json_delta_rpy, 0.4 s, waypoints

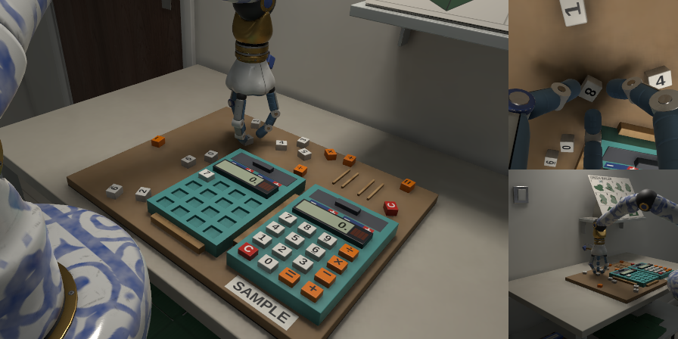R 605 148 849, 0 0 -100, -24 -97 0, 29, tips 0 -22 147, 20 12 147, -19 11 147. Base. Camera 17 -328 1252, 66 51 -55, 64 -77 5

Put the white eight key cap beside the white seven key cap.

{"arm": {"position": {"x": -0.1, "y": 0.5, "z": -10.2}, "rotation": {"roll": 0.0, "pitch": -0.1, "yaw": 0.1}, "thumb": {"thumb_x": 0.0, "thumb_y": 1.5, "thumb_z": 0.0}, "index": {"index_x": -1.6, "index_y": -1.0, "index_z": 0.0}, "middle": {"middle_x": 1.4, "middle_y": -0.5, "middle_z": 0.0}}, "base": {"forward": 0.0, "left": 0.1, "turn_left": 0.0}}
